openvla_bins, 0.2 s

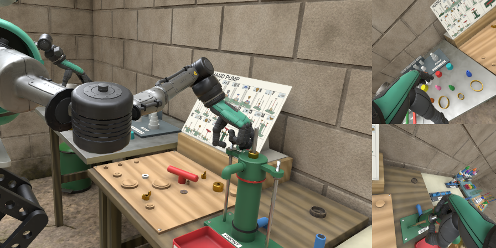R 120 69 821, -7 96 26, 98 12 -17, 19, tips 17 23 107, 17 70 107, 6 43 74, -10 42 62, -22 40 58. L -455 -133 1308, -6 96 27, -81 11 -58, 96, tips 15 12 123, 21 -106 124, 4 -106 125, -12 -107 122, -28 -104 102. Camera 501, 6 -96 -27

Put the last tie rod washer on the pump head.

124 116 132 128 128 128 50 128 128 128 128 128 128 128 128 128 127 128 129 128 128 128 128 128 128 128 128 128 255 128 128 128 128 128 128 128 128 128 128 128 128 128 128 128
